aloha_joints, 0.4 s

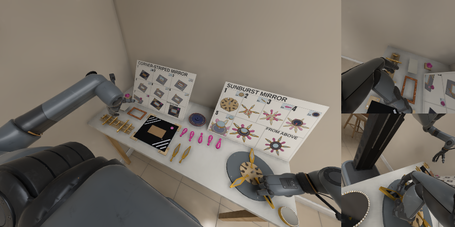R joints 9 58 -21 112 98 -86 -88, 404 -237 22, 3 10 -99, -48 87 7, 8, tips 17 29 107, 25 61 109, 6 45 63, -14 43 56. L joints -41 63 40 127 -135 88 -28, 375 509 165, 70 7 -71, 53 -72 45, 96, tips 17 13 122, 29 -106 123, 6 -107 125, -18 -107 121. Torso joints 639. Base. Camera 116 42 612, 57 36 -74, 54 -84 0
[-0.720, 1.100, 0.703, 2.224, -2.358, 1.533, -0.482, 1.00, 0.017, 0.013, 0.122, 0.029, -0.106, 0.123, 0.006, -0.107, 0.125, -0.018, -0.107, 0.121, 0.153, 1.019, -0.358, 1.963, 1.712, -1.509, -1.537, 0.08, 0.017, 0.029, 0.107, 0.025, 0.061, 0.109, 0.006, 0.045, 0.063, -0.014, 0.043, 0.056, 0.639, 0.000, 0.000, 0.000]

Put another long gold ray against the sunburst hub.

[-0.721, 1.100, 0.703, 2.225, -2.358, 1.534, -0.481, 1.00, 0.017, 0.013, 0.122, 0.029, -0.106, 0.124, 0.006, -0.107, 0.125, -0.018, -0.107, 0.121, 0.153, 1.012, -0.367, 1.953, 1.702, -1.503, -1.551, 0.00, 0.019, 0.037, 0.103, 0.024, 0.052, 0.104, 0.006, 0.045, 0.063, -0.013, 0.043, 0.056, 0.639, 0.000, 0.000, 0.000]
